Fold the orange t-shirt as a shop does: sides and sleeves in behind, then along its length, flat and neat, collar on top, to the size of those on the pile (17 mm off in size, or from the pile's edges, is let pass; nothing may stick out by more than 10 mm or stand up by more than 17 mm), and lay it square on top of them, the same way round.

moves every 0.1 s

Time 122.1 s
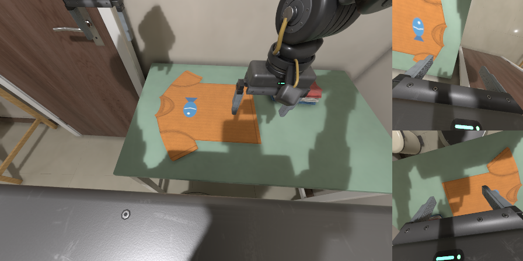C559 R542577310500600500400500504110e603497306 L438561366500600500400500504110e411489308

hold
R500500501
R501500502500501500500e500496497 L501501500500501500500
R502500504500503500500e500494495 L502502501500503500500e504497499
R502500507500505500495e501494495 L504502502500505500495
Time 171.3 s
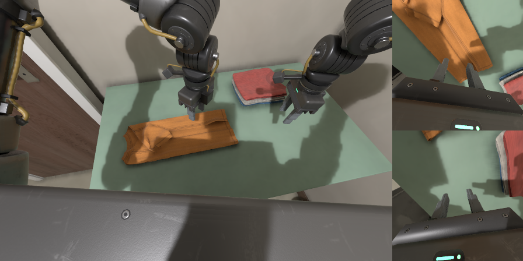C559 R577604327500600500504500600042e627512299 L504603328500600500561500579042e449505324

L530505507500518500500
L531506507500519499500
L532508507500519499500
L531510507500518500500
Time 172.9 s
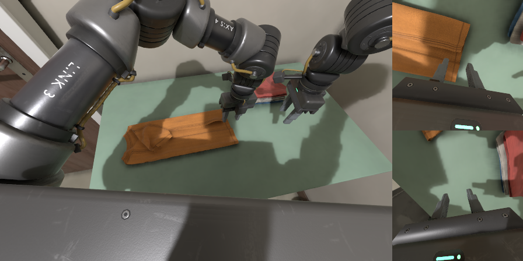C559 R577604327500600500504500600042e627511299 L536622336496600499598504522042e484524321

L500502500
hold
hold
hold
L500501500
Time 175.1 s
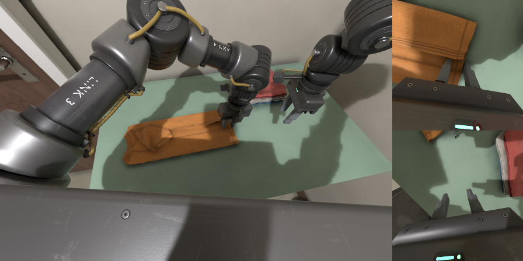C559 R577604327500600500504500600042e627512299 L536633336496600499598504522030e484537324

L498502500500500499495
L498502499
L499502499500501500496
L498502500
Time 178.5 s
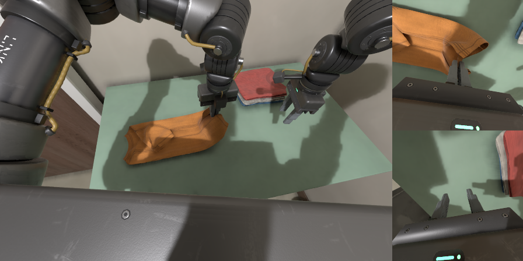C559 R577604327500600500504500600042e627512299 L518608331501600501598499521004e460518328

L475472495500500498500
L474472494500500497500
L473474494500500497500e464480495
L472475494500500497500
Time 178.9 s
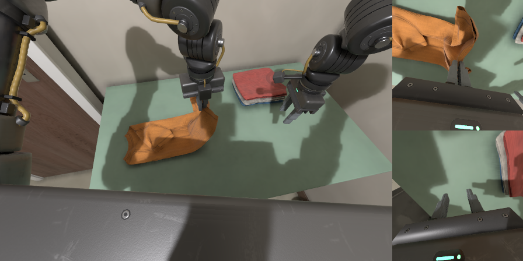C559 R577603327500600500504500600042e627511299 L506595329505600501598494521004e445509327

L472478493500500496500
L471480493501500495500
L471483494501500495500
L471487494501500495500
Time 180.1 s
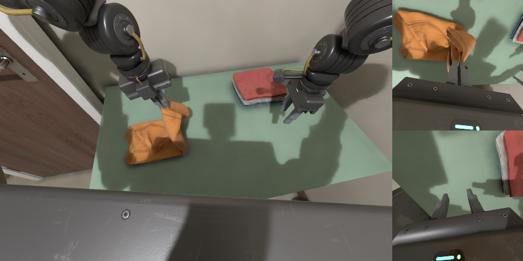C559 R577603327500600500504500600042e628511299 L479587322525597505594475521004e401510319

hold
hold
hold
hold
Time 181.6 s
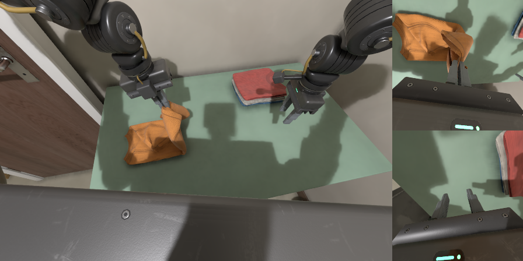C559 R577604327500600500504500600042e627512299 L480587323524597504596476514004e403508319

L512494503500510504500
L514494503500512504500
L516495503500514505500
L517497503500516505500
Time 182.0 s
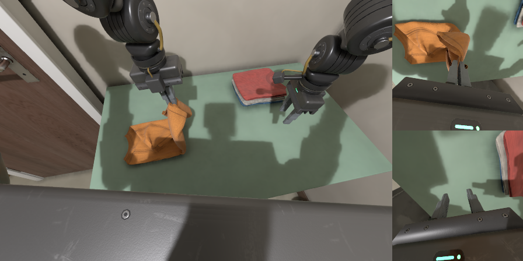C559 R577604327500600500504500600042e627512299 L486585324518598500598482498004e412505321

L519499503501516505500
L519502503501516505500
L520505503501516505500
L521508503502516505500
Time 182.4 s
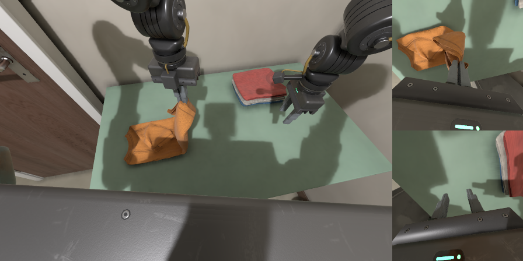C559 R577604327500600500504500600042e627512299 L494585326510599497596490474004e426503323

L521511502502516505500
L520511502502515504500
L519511502501512503500
L517511502501508502500
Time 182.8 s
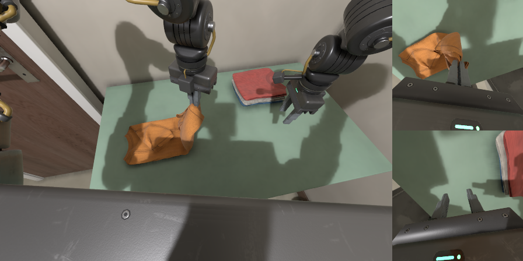C559 R577604327500600500504500600042e627512299 L502590327504600498589496454004e440504324

L516512501501505501500
L514512501501503501500e519504500
L513511501501503501500
L512510501501503501500
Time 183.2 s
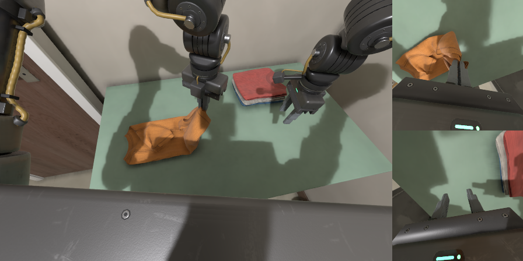C559 R577604327500600500504500600042e627512299 L509595327501600499586498449004e449506325

L510510501
L508509501501502500500
L506507501
L504505500500501500500
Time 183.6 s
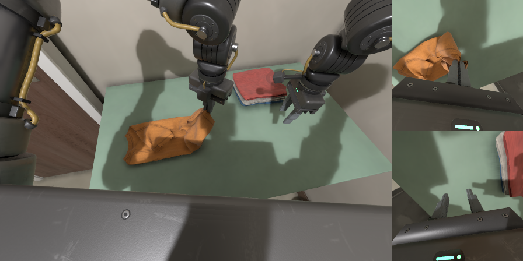C559 R577604327500600500504500600042e627512299 L512598328501600500584499446004e453508325

L502503500
hold
L500500500
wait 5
L500501500
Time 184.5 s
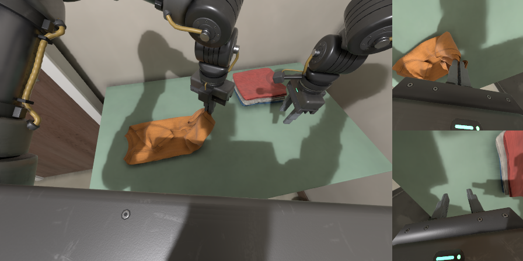C559 R577604327500600500504500600042e627512299 L513599328501600500584499446004e454509325

L502502500
L503504501500499501500
L505505502500498501500
L507507503500497500500
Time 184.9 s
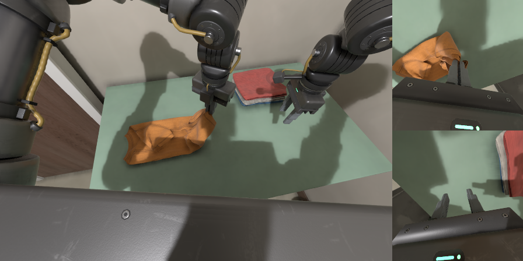C559 R577604327500600500504500600042e627512299 L514601328500600500585500447004e456510326

L508508504500497499500
L508510505500497500500
L508511506500496500500
L509513506501495500500
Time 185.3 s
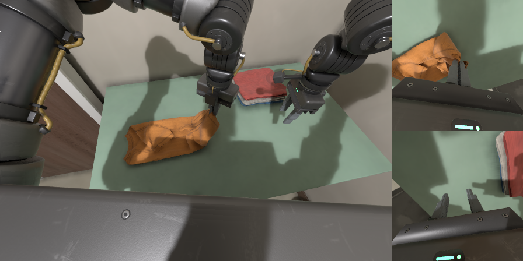C559 R577604327500600500504500600042e627512299 L518605330500600499587500452004e460514326

L510514507501495500500
L510515508500493500500
L509515509500491500500
L508516510500489500500
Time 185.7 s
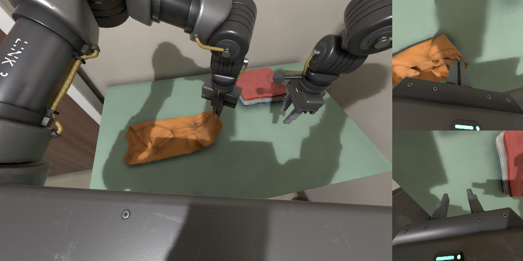C559 R577604327500600500504500600042e627512299 L522611334500600500592500461004e464519327

L508516510500487500500
L507516511500487499500
L507516511501487499500
L506516510501487500500
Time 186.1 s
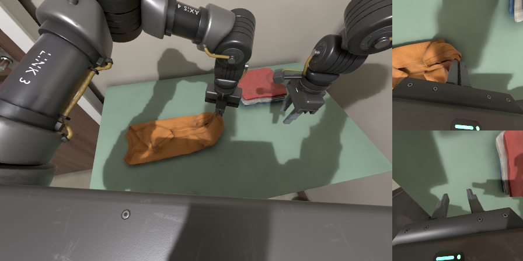C559 R577604327500600500504500600042e627512299 L525618338501600500598499479004e468526328

L505516509500487500500
L505515508500488500500
L505513508500488500500
L504512507500488500500
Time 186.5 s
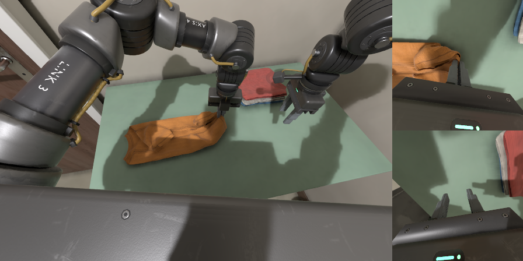C559 R577604327500600500504500600042e627512299 L527624342500600500600500497004e471532329

L503511506501490500500
L502510505501492500500
L502507504500493500500
L501505502500495500500
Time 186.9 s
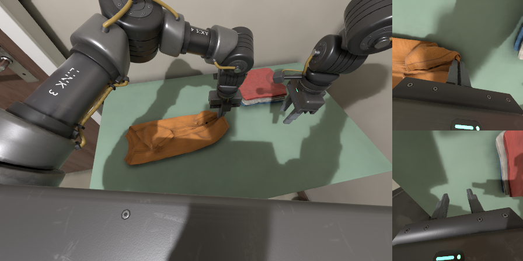C559 R577604327500600500504500600042e627512299 L528628344500600500600500510004e473536329

L501503501500497500500
hold
hold
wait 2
L500500499
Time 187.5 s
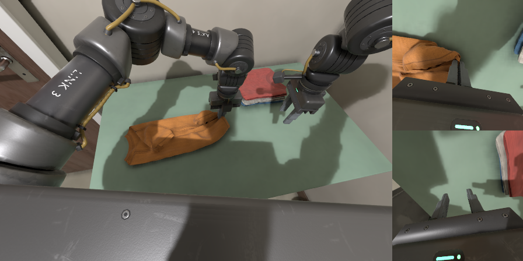C559 R577604327500600500504500600042e627512299 L528629344500600500599500512004e473537329

L501501498500499500500
L503501497
L504501495500498500500
L504502493500497500500
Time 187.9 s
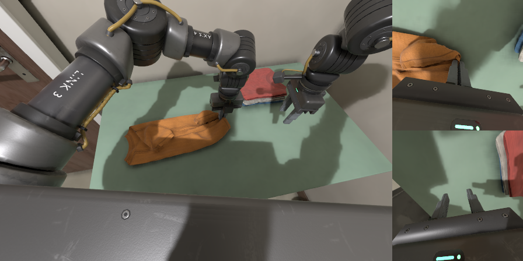C559 R577604327500600500504500600042e627512299 L530630343500600500599500515004e474538328

L505502492
L505502492500498500500
L505502491500497500500
L504502490500497500500
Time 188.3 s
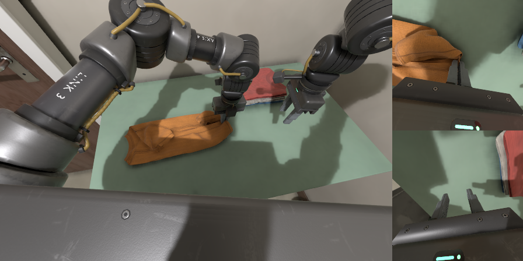C559 R577604327500600500504500600042e627512299 L532631339500600500598500518004e476539328

L504502491500498500500
L503502492500498500500
L503501493
L502501495
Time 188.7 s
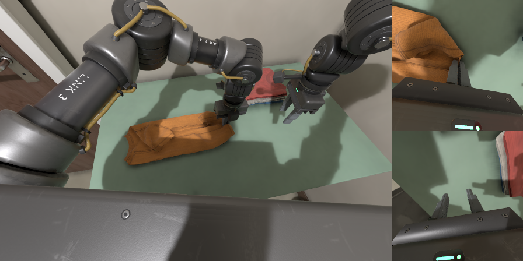C559 R577604327500600500504500600042e627512299 L533631336500600500598500521004e477540328

L501501497
hold
hold
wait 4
L500499500500499500508
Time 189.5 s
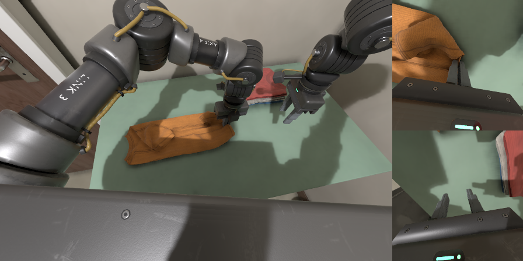C559 R577604327500600500504500600042e627512299 L533632336500600500598500521004e477540327

hold
hold
hold
L500499500500500500508
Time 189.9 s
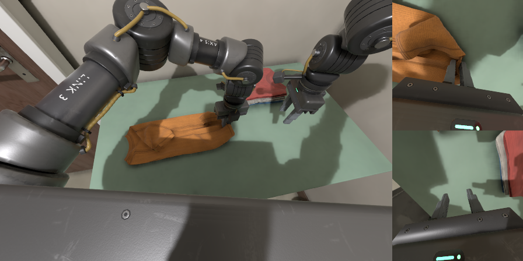C559 R577604327500600500504500600042e627512299 L533631336500600500598500521018e477540327

hold
L500498500
L500497499
L500494499
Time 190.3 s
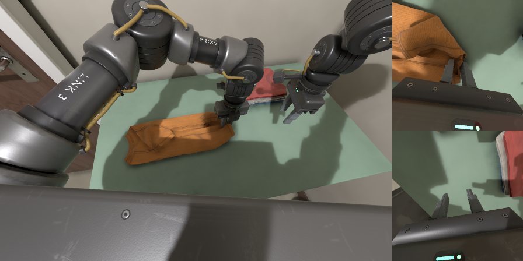C559 R577604327500600500504500600042e627512299 L533630336500600500598500521020e477539327

L500491500e499490499
L499487500500500499504
L498482500
L495477500500500500510
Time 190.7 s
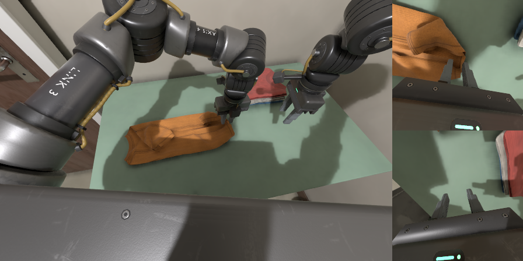C559 R577604327500600500504500600042e627512299 L533624336501600500598499521029e476535327

L491474498
L486473498500500500506e485475500
L480474498
L475478497500500500504e476476502
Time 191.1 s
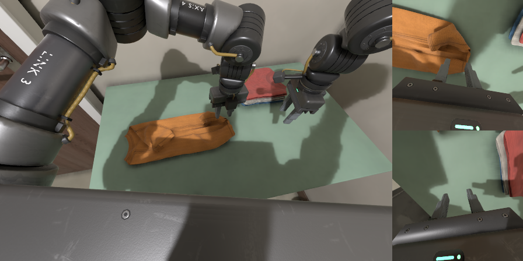C559 R577603327500600500504500600042e627511299 L526613335501600500598499521040e469525328

L473482497e475476501
L475488497e478481500
L478493497
L486496498
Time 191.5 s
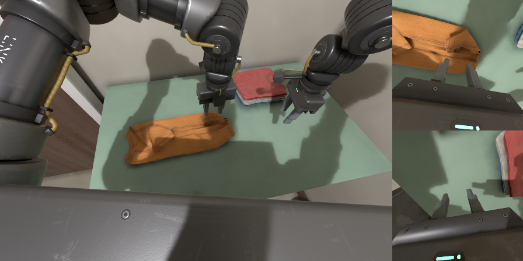C559 R577603327500600500504500600042e627511299 L516608333501600500598499521040e459518328

L493499499
L498500500500500501503
L500500500
hold
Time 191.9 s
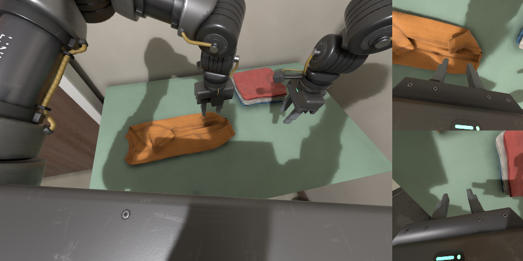C559 R577603327500600500504500600042e627511299 L515608333500600500598500521043e458517328

hold
hold
L499502500500499500500
L498503501500496500500
L495506502500493500500
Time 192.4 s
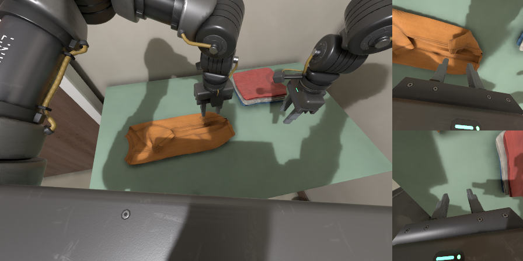C559 R577603327500600500504500600042e627511299 L515609334500600500597500525043e458518328

L493508504500490500500
L491512504500487500500
L490514505500485500500
L492516504500483500500
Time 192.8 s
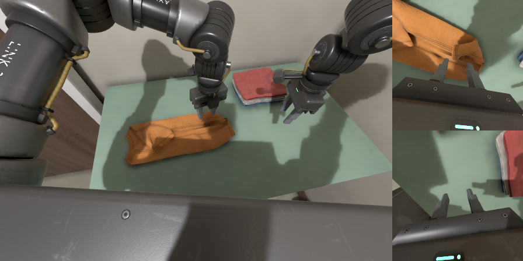C559 R577603327500600500504500600042e627511299 L511614335500600500590500543043e455522331

L494517503500483500500
L496518502500488500500
L498518501500494500500
L499518501
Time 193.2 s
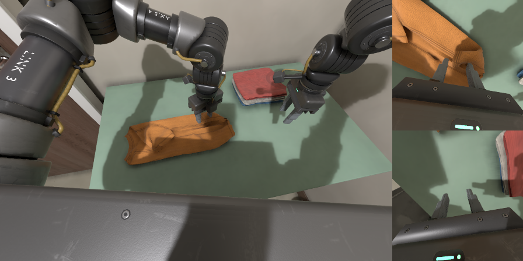C559 R577603327500600500504500600042e627511299 L510621336500600500583500556043e454528332

L500518500
L500515500
L500512499
L500509500
